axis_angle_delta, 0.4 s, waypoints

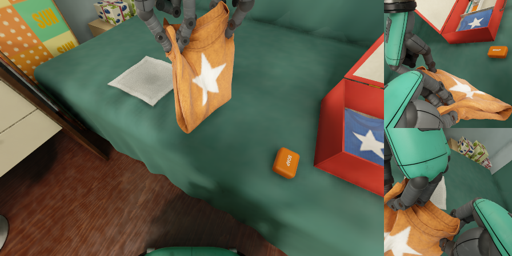R 596 -67 307, 0 0 -100, 84 55 0, 0, tips 16 44 122, 25 58 125, 7 56 124, -10 43 56, -22 42 51. L 548 34 308, 0 0 -100, -32 95 0, 0, tips 17 -42 122, 22 -59 125, 3 -55 124, -10 -43 56, -22 -42 51. Base. Head 0 27. Camera 295 0 435, 56 0 -83, 0 -100 0

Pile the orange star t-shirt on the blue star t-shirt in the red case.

right position: -1.5 0.5 0.8; rotation: 0.02 0.00 -1.00 7.8; thumb: 0.3 2.7 -1.5; index: -0.5 -1.8 -0.8; middle: -0.2 -1.4 -0.7; ring: 0.0 0.0 0.0; little: 0.1 -0.1 0.0
left position: 0.4 1.2 0.7; rotation: 0.00 0.01 -1.00 6.0; gripper: 0.0; thumb: 0.2 -2.7 -1.4; index: -0.1 1.5 -0.6; middle: 0.2 1.3 -0.7; ring: 0.0 0.0 0.0; little: 0.1 0.1 0.1
base: 0.0 0.0 0.0
